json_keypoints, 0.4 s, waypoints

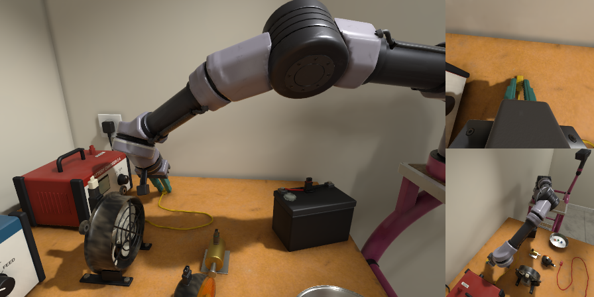R 965 -223 16, -1 -58 -81, -100 1 0, 15. Camera 715 419 364, 10 -94 -31, -99 -10 -1
{"arm": {"points": [965.7, -152.6, 113.6, 982.6, -222.8, 16.1, 947.2, -222.6, 16.3]}}

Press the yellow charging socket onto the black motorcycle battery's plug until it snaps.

{"arm": {"points": [963.9, -150.3, 133.0, 973.2, -220.5, 35.6, 953.2, -220.4, 35.6]}}
